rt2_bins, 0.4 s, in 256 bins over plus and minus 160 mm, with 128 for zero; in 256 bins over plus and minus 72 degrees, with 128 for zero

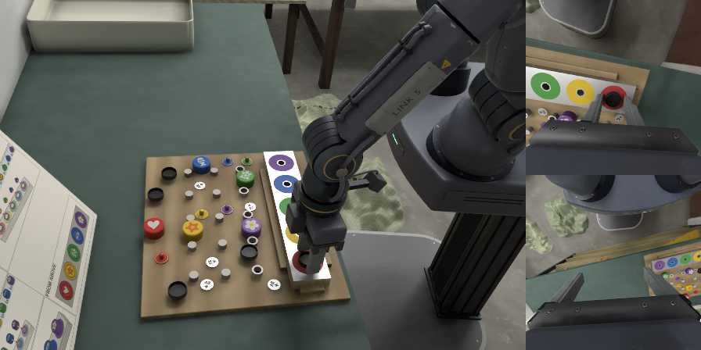R 313 -84 305, 0 0 -100, 0 100 0, 110. L 379 383 49, 0 0 -100, -26 96 0, 37. Base. Camera 491 890 679, -4 -74 -67, -100 -2 7

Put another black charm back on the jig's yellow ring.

0 128 128 128 128 128 128 0 153 135 138 128 128 135 168 128 128 128
